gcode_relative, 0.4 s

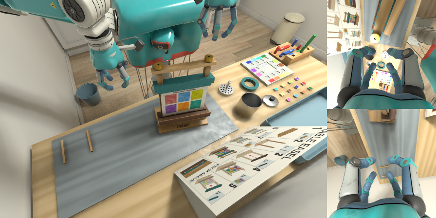R 407 -292 306, 0 0 -100, 59 -81 0, 40, tips 0 -27 123, 27 0 123, 0 27 123, -27 0 123. L 397 45 372, 20 -4 -98, -55 -83 -8, 40, tips 0 27 123, 27 0 123, 0 -27 123, -26 0 123. Base. Camera 772 -273 646, -52 19 -83, 37 93 -2

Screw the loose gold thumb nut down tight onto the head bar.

T1 G91 G1 X0.0 Y0.0 Z0.0 A0.0 B0.0 C0.0 S40.3
T2 G91 G1 X-46.8 Y46.5 Z14.9 A0.0 B0.0 C0.0 S40.2
